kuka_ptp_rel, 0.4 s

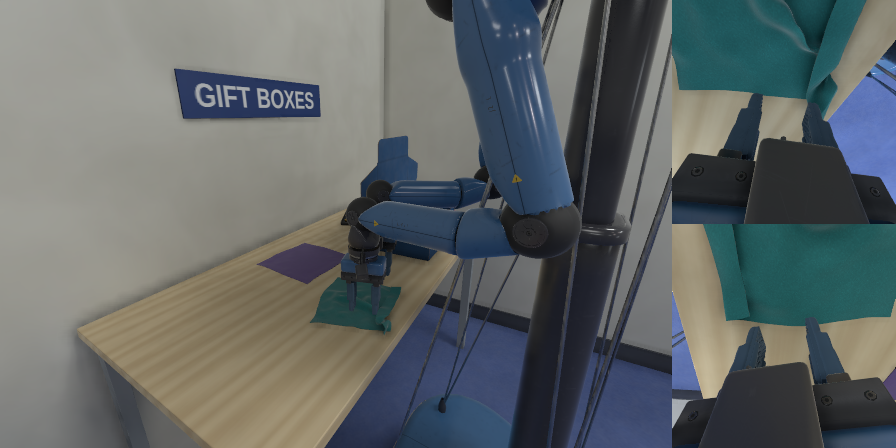R joints -41 -5 100 2 -93 -66, 321 6 60, 0 4 -100, 96 29 1, 44. L joints -8 -28 117 0 -89 -65, 262 192 59, 0 1 -100, -96 -30 -1, 44. Torso joints 797. Base. Camera -65 743 471, 56 -77 -31, -82 -57 -4

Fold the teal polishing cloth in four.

R: PTP_REL {A1 1.23, A2 2.32, A3 -2.74, A4 0.22, A5 -0.13, A6 -2.04}
L: PTP_REL {A1 2.84, A2 1.72, A3 -1.22, A4 2.15, A5 0.04, A6 -2.32}
